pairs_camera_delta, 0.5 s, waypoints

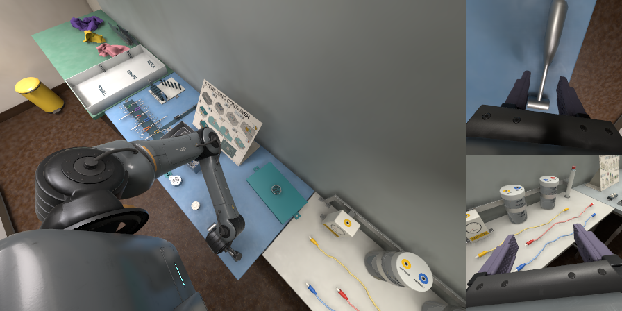R 275 531 459, 94 12 33, 12 78 -62, 94. L -52 383 789, 0 44 90, -74 60 -29, 45. Base. Head 57 64. Camera 927, 0 -45 -90

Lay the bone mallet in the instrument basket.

R: position x=+0 y=+0 z=+0 | L: position x=-1 y=+11 z=+22 rotation rx=-0.5 ry=+0.0 rz=+0.0 | base forward=+0 left=+0 turn_left=+0.0 | head pan=-0.1 tilt=+0.0
